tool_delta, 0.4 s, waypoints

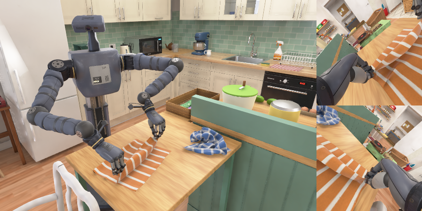R -175 602 723, 16 99 -2, 91 -16 -39, 0, tips 15 40 125, 21 51 126, 5 50 125, -12 47 122, -28 49 109. L -22 603 982, 6 99 -15, -63 16 76, 0, tips 14 -40 125, 21 -52 126, 5 -52 127, -12 -47 121, -28 -49 109. Base. Camera 679, -1 40 92, 100 2 0

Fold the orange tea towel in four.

R497513517502500502500t504531486i498482492m500492496r500500500l500500500 L494488517498500500500t504470486i497519492m500509495r500500500l500500500 B500500500
